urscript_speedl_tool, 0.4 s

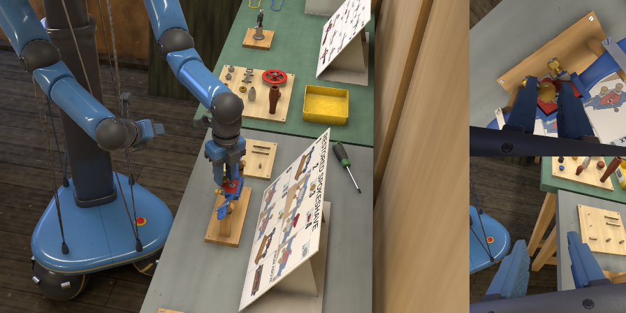R -184 961 1217, 30 56 77, 91 -41 -6, 46. L 15 1018 1109, 0 100 0, 84 0 55, 26. Base. Camera 1157, 3 65 76, 100 -4 0

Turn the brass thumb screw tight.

speedl(in_tool([0.000, 0.000, 0.000, 0.00, 0.00, 0.00]), a=5) # right
rq_move(132) # right
speedl(in_tool([-0.001, 0.000, 0.002, 0.00, -0.01, -2.24]), a=5) # left
rq_move(185) # left
set_base([0.000, 0.000, 0.000])
